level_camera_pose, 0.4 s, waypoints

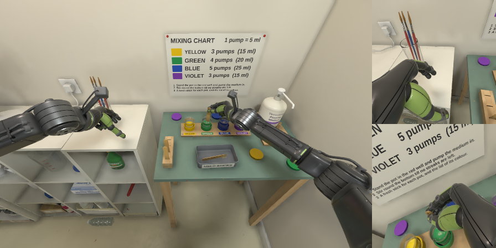R 121 455 586, -75 52 42, 50 3 86, 0, tips 15 41 124, 24 52 125, 7 54 125, -10 43 56, -22 42 51. L -245 383 394, 40 89 23, 51 0 -86, 80, tips 15 1 124, 24 -94 125, 6 -94 125, -10 -40 66, -21 -39 60. Base. Head 0 43. Camera 577, 0 68 73, 100 0 0
R530614396425552542550503586000t500500500i500500500m500500500r500500500l500500500 L439596348540589523551500414080t500500500i500500500m500500500r500500500l500500500 B500500500 E500500

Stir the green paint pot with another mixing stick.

R528614391426552542550503586000t501512496i498493497m499493496 L439596348540588523551500414080l500500499
